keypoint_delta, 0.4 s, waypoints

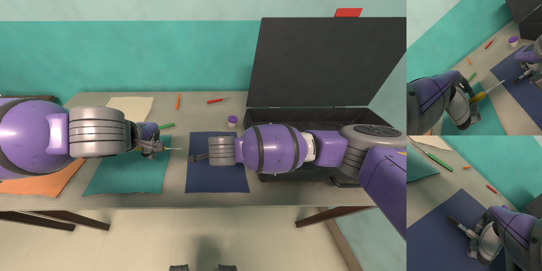R 51 472 298, 10 99 0, -1 0 100, 3, tips 18 33 106, 19 59 108, 6 45 64, -10 42 58. L -149 348 243, -3 100 0, 1 0 -100, 4, tips 17 -33 106, 19 -59 108, 6 -45 64, -10 -43 57. Base. Head 0 49. Camera 472, 0 75 66, 100 0 0

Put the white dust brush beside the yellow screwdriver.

R500500500500500495500500505t500496501i500503500m500500500r500499501 L500500500500500505500500496t500497498i501504498m500500500r500500500
